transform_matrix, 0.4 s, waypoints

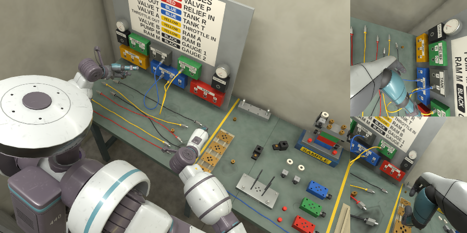R 569 -204 946, 43 0 -90, 90 -1 43, 19, tips 24 31 133, 25 85 135, 9 54 92. L 674 286 1055, 75 -61 -28, -20 -60 78, 85, tips 22 14 152, 21 -129 153, 8 -54 94. Base. Camera -71 -464 2067, 50 32 -80, 56 -83 2
right matrix: 0.010 0.903 0.429 0.569 1.000 -0.010 -0.003 -0.204 0.001 0.429 -0.903 0.946; gripper: 0.019; thumb: 0.024 0.031 0.133; index: 0.025 0.085 0.135; middle: 0.009 0.054 0.092
left matrix: 0.636 -0.196 0.746 0.674 0.527 -0.597 -0.606 0.286 0.564 0.778 -0.276 1.055; gripper: 0.085; thumb: 0.022 0.014 0.152; index: 0.021 -0.129 0.153; middle: 0.008 -0.054 0.094
base: 0.000 0.000 0.000

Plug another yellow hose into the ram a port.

right matrix: 0.009 0.902 0.431 0.569 1.000 -0.011 0.002 -0.204 0.007 0.431 -0.902 0.946; gripper: 0.054; thumb: 0.025 0.003 0.153; index: 0.022 0.116 0.154; middle: 0.009 0.054 0.093
left matrix: 0.634 -0.195 0.749 0.674 0.528 -0.599 -0.602 0.286 0.566 0.777 -0.276 1.055; thumb: 0.021 0.013 0.152; index: 0.021 -0.129 0.152; middle: 0.008 -0.054 0.093
